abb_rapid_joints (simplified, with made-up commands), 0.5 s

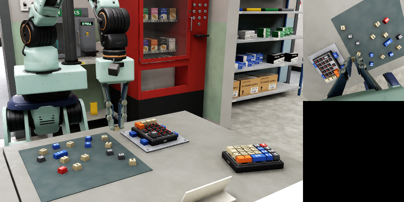R joints -24 37 -10 95 7 48 15, 533 151 76, 0 -1 -100, -6 -100 1, 15. Torso joints 371. Camera 1341 -91 385, -88 38 -28, 40 92 0
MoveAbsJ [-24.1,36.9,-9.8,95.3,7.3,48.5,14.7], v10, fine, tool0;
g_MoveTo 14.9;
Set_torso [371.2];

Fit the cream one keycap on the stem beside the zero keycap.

MoveAbsJ [-36.3,38.6,-8.0,92.4,6.6,49.0,20.0], v300, fine, tool0;
g_MoveTo 10.6;
